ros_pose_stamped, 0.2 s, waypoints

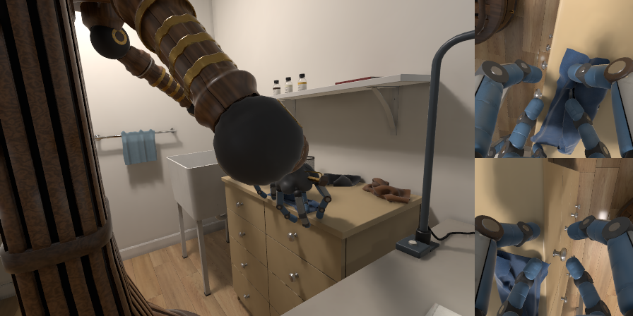R 530 -257 160, 25 -4 -97, -67 71 -21, 57, tips 0 -38 179, 38 0 178, 0 39 179, -38 0 178. L 566 -46 170, -2 -12 -99, 57 82 -11, 54, tips 0 39 179, 35 0 179, 0 -35 179, -36 1 178. Base. Camera 0 -781 494, 48 86 -18, 86 -50 -7
right_pose: {position: {x: 0.5302, y: -0.2574, z: 0.1598}, orientation: {x: -0.374, y: 0.918, z: -0.069, w: 0.109}}
right_gripper: {position: 0.0572}
right_thumb: {thumb_x: 0.0000, thumb_y: -0.0382, thumb_z: 0.1789}
right_index: {index_x: 0.0379, index_y: 0.0001, index_z: 0.1785}
right_middle: {middle_x: 0.0004, middle_y: 0.0386, middle_z: 0.1792}
right_ring: {ring_x: -0.0385, ring_y: 0.0000, ring_z: 0.1785}
left_pose: {position: {x: 0.5660, y: -0.0463, z: 0.1704}, orientation: {x: 0.297, y: 0.953, z: -0.061, w: 0.007}}
left_gripper: {position: 0.0539}
left_thumb: {thumb_x: 0.0000, thumb_y: 0.0390, thumb_z: 0.1794}
left_index: {index_x: 0.0347, index_y: -0.0001, index_z: 0.1789}
left_middle: {middle_x: 0.0003, middle_y: -0.0346, middle_z: 0.1790}
left_ring: {ring_x: -0.0364, ring_y: 0.0008, ring_z: 0.1784}
base: {forward: 0.0000, left: 0.0000, turn_left: 0.000}

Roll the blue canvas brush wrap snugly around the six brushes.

right_pose: {position: {x: 0.5298, y: -0.2576, z: 0.1564}, orientation: {x: -0.375, y: 0.918, z: -0.070, w: 0.103}}
right_gripper: {position: 0.0575}
right_thumb: {thumb_x: 0.0000, thumb_y: -0.0383, thumb_z: 0.1789}
right_index: {index_x: 0.0388, index_y: 0.0001, index_z: 0.1793}
right_middle: {middle_x: 0.0004, middle_y: 0.0385, middle_z: 0.1792}
right_ring: {ring_x: -0.0404, ring_y: 0.0030, ring_z: 0.1805}
left_pose: {position: {x: 0.5640, y: -0.0453, z: 0.1666}, orientation: {x: 0.297, y: 0.953, z: -0.061, w: 0.001}}
left_gripper: {position: 0.0594}
left_thumb: {thumb_x: 0.0000, thumb_y: 0.0437, thumb_z: 0.1806}
left_index: {index_x: 0.0358, index_y: -0.0002, index_z: 0.1789}
left_middle: {middle_x: 0.0003, middle_y: -0.0354, middle_z: 0.1791}
left_ring: {ring_x: -0.0441, ring_y: 0.0006, ring_z: 0.1807}
